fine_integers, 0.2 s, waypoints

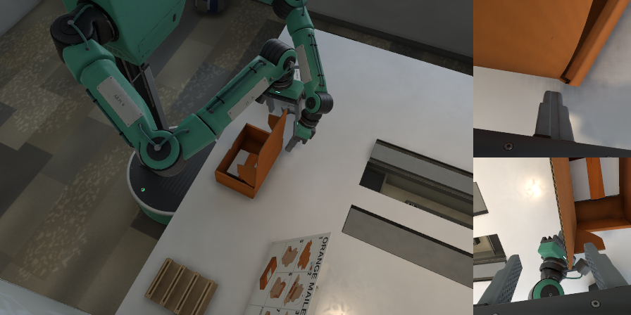R 612 -58 325, 17 0 -99, -99 0 -17, 76. L 625 1 50, -22 -46 -86, -33 87 -37, 0. Base. Camera 843 -704 1218, -27 43 -86, 87 49 -3
61162,-5752,32498,-21316,21288,-1778,7565,62510,81,5008,4067,-27421,6240,0,0,0,0

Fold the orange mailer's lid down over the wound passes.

64906,-5721,31424,-21316,21159,-1806,7565,62535,39,4997,4069,-27423,6223,0,-2,8,1
